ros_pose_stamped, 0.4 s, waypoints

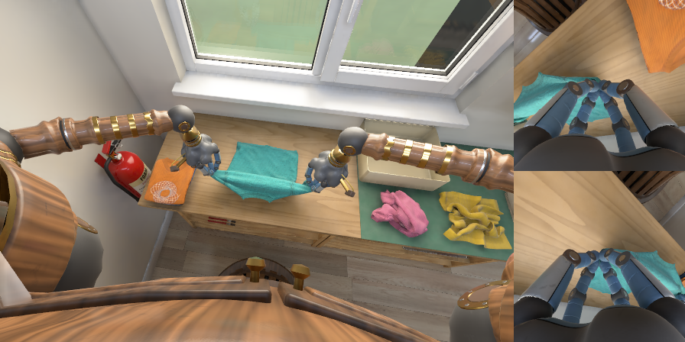R 506 -155 971, -4 16 -99, 18 97 15, 5, tips 0 -12 180, 12 0 181, 0 12 181, -10 -3 179. L 509 266 970, -5 -15 -99, -26 96 -13, 2, tips 0 11 180, 11 -3 180, 0 -11 181, -13 -1 180. Base. Camera 101 11 1785, 46 7 -88, 15 -99 0
right_pose: {position: {x: 0.5059, y: -0.1553, z: 0.9708}, orientation: {x: -0.090, y: -0.993, z: -0.077, w: 0.029}}
right_gripper: {position: 0.0046}
right_thumb: {thumb_x: 0.0000, thumb_y: -0.0124, thumb_z: 0.1795}
right_index: {index_x: 0.0120, index_y: -0.0002, index_z: 0.1807}
right_middle: {middle_x: -0.0004, middle_y: 0.0118, middle_z: 0.1811}
right_ring: {ring_x: -0.0099, ring_y: -0.0027, ring_z: 0.1788}
left_pose: {position: {x: 0.5093, y: 0.2657, z: 0.9697}, orientation: {x: 0.128, y: -0.989, z: 0.072, w: 0.033}}
left_gripper: {position: 0.0022}
left_thumb: {thumb_x: 0.0000, thumb_y: 0.0107, thumb_z: 0.1796}
left_index: {index_x: 0.0106, index_y: -0.0030, index_z: 0.1800}
left_middle: {middle_x: 0.0005, middle_y: -0.0110, middle_z: 0.1807}
left_ring: {ring_x: -0.0134, ring_y: -0.0009, ring_z: 0.1804}
base: {forward: 0.0000, left: 0.0000, turn_left: 0.000}

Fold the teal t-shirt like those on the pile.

right_pose: {position: {x: 0.4648, y: -0.1516, z: 0.9408}, orientation: {x: -0.091, y: -0.993, z: -0.077, w: 0.017}}
right_gripper: {position: 0.0000}
right_thumb: {thumb_x: 0.0000, thumb_y: 0.0151, thumb_z: 0.1602}
right_index: {index_x: -0.0302, index_y: -0.0004, index_z: 0.1484}
right_middle: {middle_x: 0.0000, middle_y: -0.0300, middle_z: 0.1479}
right_ring: {ring_x: 0.0267, ring_y: 0.0001, ring_z: 0.1489}
left_pose: {position: {x: 0.4683, y: 0.2693, z: 0.9397}, orientation: {x: 0.126, y: -0.988, z: 0.070, w: 0.049}}
left_gripper: {position: 0.0000}
left_thumb: {thumb_x: 0.0000, thumb_y: -0.0174, thumb_z: 0.1602}
left_index: {index_x: -0.0287, index_y: 0.0000, index_z: 0.1485}
left_middle: {middle_x: 0.0000, middle_y: 0.0290, middle_z: 0.1482}
left_ring: {ring_x: 0.0272, ring_y: 0.0002, ring_z: 0.1496}
base: {forward: 0.0000, left: 0.0001, turn_left: 0.000}
